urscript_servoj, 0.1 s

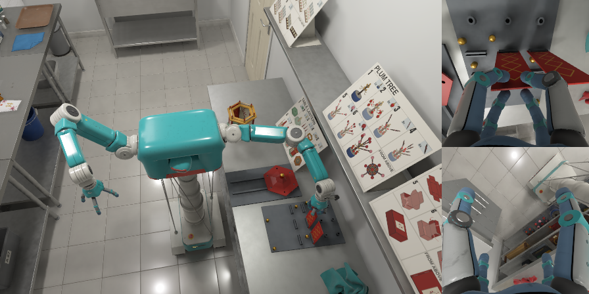R joints 12 144 0 118 -35 78 109, 293 -385 1284, 0 0 -100, 0 100 0, 126, tips 0 -73 123, 72 0 123, 0 72 123, -72 0 123. L joints 50 91 -62 72 -78 71 34, 434 644 1046, 13 -1 -99, 73 67 9, 25, tips 0 19 123, 20 0 123, 0 -20 123, -20 0 123. Torso joints 560. Base. Camera 945 48 2451, -58 10 -81, 18 98 0
servoj([0.2050, 2.5198, -0.0043, 2.0549, -0.6185, 1.3636, 1.9065]) # right
rq_move(0) # right
set_thumb([0.000, -0.073, 0.123]) # right
set_index([0.072, 0.000, 0.123]) # right
set_middle([0.000, 0.072, 0.123]) # right
set_ring([-0.072, 0.000, 0.123]) # right
servoj([0.8667, 1.5904, -1.0772, 1.2529, -1.3533, 1.2355, 0.5931]) # left
rq_move(204) # left
set_thumb([0.000, 0.019, 0.123]) # left
set_index([0.020, 0.000, 0.123]) # left
set_middle([0.000, -0.020, 0.123]) # left
set_ring([-0.020, 0.000, 0.123]) # left
set_torso([0.560])
set_base([0.000, 0.000, 0.0000])

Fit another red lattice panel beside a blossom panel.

rq_move(224) # left
set_thumb([0.000, 0.014, 0.123]) # left
set_index([0.015, 0.000, 0.123]) # left
set_middle([0.000, -0.014, 0.123]) # left
set_ring([-0.015, 0.000, 0.123]) # left
